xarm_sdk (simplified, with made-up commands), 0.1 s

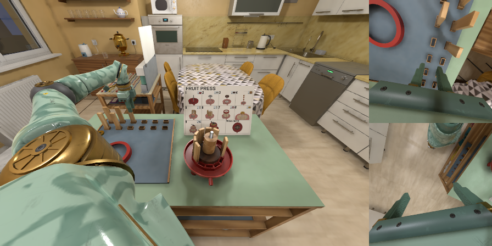R 391 -271 378, 0 0 -100, 0 100 0, 110. L 285 723 171, 0 0 -100, 64 77 0, 30. Base. Head 50 40. Camera 133 65 564, 49 59 -64, 76 -64 0
right.set_servo_cartesian([390.7, -271.3, 377.9, 180.0, -0.2, -179.9])
right.set_gripper_position(850)
left.set_servo_cartesian([285.1, 723.4, 170.7, -179.9, 0.0, 140.2])
left.set_gripper_position(231)
base.move(0.0, 0.0, 0.0)
head.move(49.9, 40.0)

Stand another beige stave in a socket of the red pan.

right.set_servo_cartesian([390.0, -271.1, 378.2, 180.0, -0.1, -179.9])
left.set_servo_cartesian([284.3, 723.8, 170.7, -179.9, 0.1, 140.2])
base.move(-11.5, 10.8, 0.0)
